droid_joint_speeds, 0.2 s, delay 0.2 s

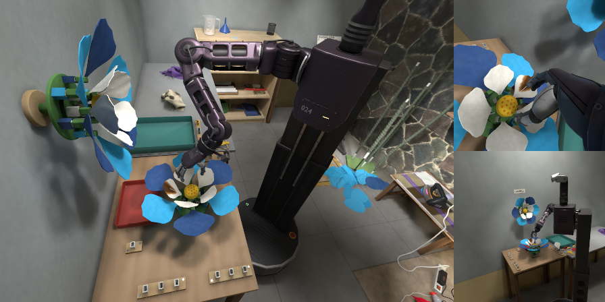R joints 90 59 -131 126 25 -73 122, 418 -257 228, 0 0 -100, 86 -52 0, 59, tips 13 4 104, 20 75 106, 5 75 105, -8 34 56, -17 33 50. Torso joints 846. Base. Camera 742 70 809, -61 -37 -70, -60 80 10

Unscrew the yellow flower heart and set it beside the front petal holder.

[-0.45, -0.39, 0.15, -0.54, 0.21, -0.15, 0.64, 0.26, 0.000, 0.000, 0.000, 0.000, 0.000, 0.000, 0.000, 0.000, 0.000, 0.000, 0.000, 0.000, 0.000, 0.000, 0.000, 0.000, 0.000, 0.000, 0.00]
